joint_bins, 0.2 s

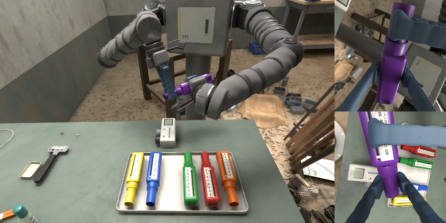R joints 66 22 -54 112 111 -122 -13, 505 6 228, 21 35 -91, 72 58 39, 27. L joints 82 24 -90 64 -85 142 -56, 447 73 243, -84 -42 -34, -18 -37 91, 38. Camera 1073 225 609, -74 -31 -60, -35 94 -6

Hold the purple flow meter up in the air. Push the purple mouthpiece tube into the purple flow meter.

125 129 132 126 129 125 124 30 128 128 128 128 128 128 128 52
